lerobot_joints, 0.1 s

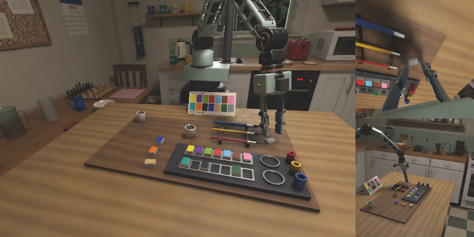R joints -25 46 12 84 -14 35 7, 573 350 66, 22 15 -96, -58 82 0, 42. Torso joints 434. Base. Camera 1168 230 383, -84 -30 -45, -32 95 -4
{"j1.pos": -24.6, "j2.pos": 46.5, "j3.pos": 12.2, "j4.pos": 84.2, "j5.pos": -14.3, "j6.pos": 35.1, "j7.pos": 7.3, "grip.pos": 30, "t1.pos": 434.0, "forward.pos": 0.0, "left.pos": 0.0, "turn_left.pos": 0.0}

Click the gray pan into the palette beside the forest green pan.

{"j1.pos": -24.5, "j2.pos": 46.8, "j3.pos": 12.1, "j4.pos": 84.3, "j5.pos": -14.3, "j6.pos": 34.8, "j7.pos": 7.3, "grip.pos": 30, "t1.pos": 434.0, "forward.pos": 0.0, "left.pos": 0.2, "turn_left.pos": 0.0}
